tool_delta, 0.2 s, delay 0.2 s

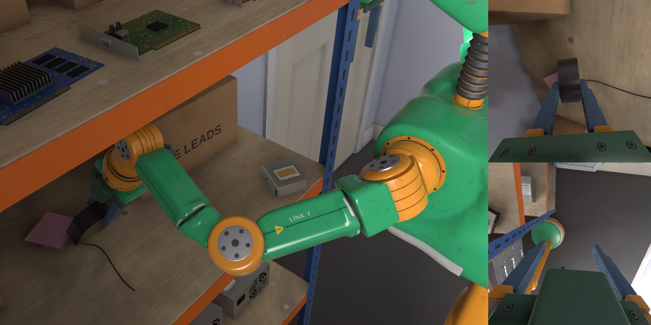R 256 489 982, 0 100 0, 63 0 78, 80. L -252 613 604, -46 85 26, 62 51 -59, 32. Camera 1637, 0 64 77, 100 0 0

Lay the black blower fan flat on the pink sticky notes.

R497501499500500500500 L456455505538503491468
